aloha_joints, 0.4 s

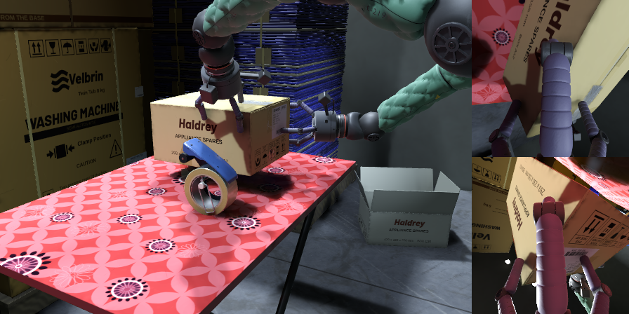R joints 5 67 13 50 98 55 -20, 827 4 134, 59 81 -1, -41 29 -87, 102. L joints 5 48 3 58 8 48 73, 780 192 186, 40 -37 -83, 90 2 43, 102. Torso joints 119. Camera -102 693 392, 82 -49 -29, -51 -86 0
[0.086, 0.835, 0.049, 1.006, 0.137, 0.839, 1.270, 1.00, 0.090, 1.168, 0.231, 0.873, 1.716, 0.953, -0.354, 1.00, 0.119]

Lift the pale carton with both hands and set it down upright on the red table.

[0.035, 0.817, -0.015, 0.929, 0.132, 0.989, 1.335, 1.00, 0.026, 1.016, 0.227, 0.961, 1.683, 0.935, -0.271, 1.00, 0.120]
